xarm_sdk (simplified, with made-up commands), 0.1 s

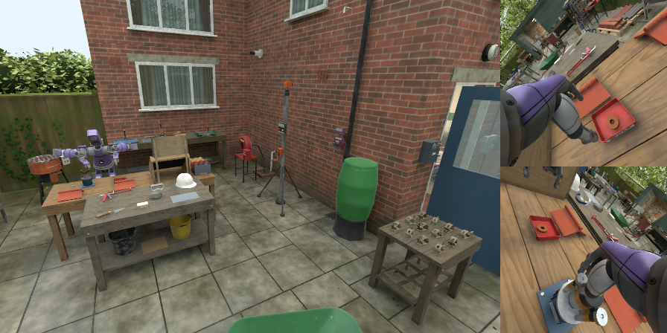R 488 -104 974, 0 0 -100, 77 63 0, 17, tips 16 31 124, 24 64 125, 6 63 125, -10 43 55. L 494 231 1004, 3 9 -100, -100 -1 -3, 49, tips 15 -3 124, 15 -90 125, 6 -44 74, -10 -40 66. Base. Camera 4045 543 2097, -85 40 -34, 42 91 1
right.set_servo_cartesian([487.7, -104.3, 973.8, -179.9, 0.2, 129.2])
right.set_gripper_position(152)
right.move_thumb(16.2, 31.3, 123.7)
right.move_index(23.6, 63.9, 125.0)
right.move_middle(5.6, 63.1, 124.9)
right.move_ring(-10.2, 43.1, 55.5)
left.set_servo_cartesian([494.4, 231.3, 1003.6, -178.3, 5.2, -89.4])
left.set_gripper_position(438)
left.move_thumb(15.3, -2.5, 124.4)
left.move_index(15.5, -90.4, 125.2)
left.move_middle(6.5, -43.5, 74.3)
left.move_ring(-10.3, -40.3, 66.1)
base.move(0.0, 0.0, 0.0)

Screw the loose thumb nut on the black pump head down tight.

right.set_servo_cartesian([488.3, -104.4, 974.8, -179.9, 0.2, 104.2])
right.set_gripper_position(29)
right.move_thumb(16.2, 34.3, 122.7)
right.move_index(23.6, 61.9, 124.0)
right.move_middle(5.6, 61.1, 123.9)
right.move_ring(-10.2, 43.1, 55.4)
left.set_servo_cartesian([494.4, 231.2, 1003.6, -178.3, 5.2, -89.4])
left.move_thumb(15.2, -2.6, 124.4)
left.move_index(15.5, -90.6, 125.2)
left.move_middle(6.4, -43.6, 74.3)
left.move_ring(-10.3, -40.2, 66.2)
base.move(0.0, 0.1, 0.0)
